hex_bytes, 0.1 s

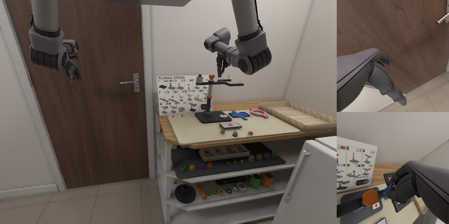R 328 144 1015, 0 100 -1, 56 1 83, 15, tips 15 30 124, 22 59 125, 5 59 124, -12 43 55, -28 40 50. L -580 199 982, 0 100 0, 19 0 -98, 96, tips 15 12 123, 26 -105 124, 5 -106 125, -16 -106 122, -40 -102 103. Base. Camera 471, 0 38 92, 100 -1 0

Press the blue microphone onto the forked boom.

7FC80084D80E8037FEFFC800800800800800800800800800800800800800800800800800800800800800000800800800800800800800800800800800800800800800800800800
